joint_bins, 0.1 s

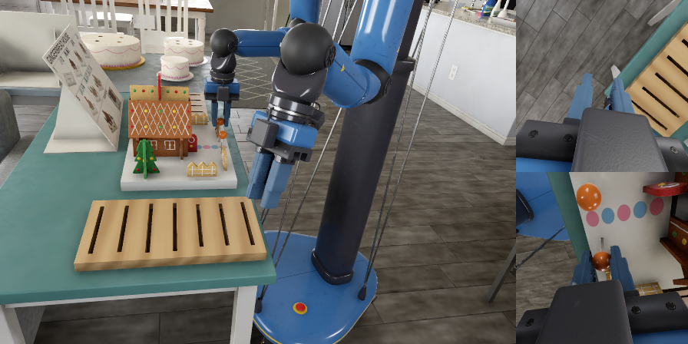R joints -23 -16 111 0 -95 -58, 316 -117 93, 0 0 -100, 99 -17 0, 24. L joints 35 -1 117 0 -96 -18, 413 448 217, 28 19 -94, 31 -94 -10, 26. Torso joints 782. Base. Camera 625 903 549, -35 -79 -50, -93 35 9

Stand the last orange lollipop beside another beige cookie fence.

128 128 127 128 130 128 56 128 128 128 128 128 128 70 128 128 128 128
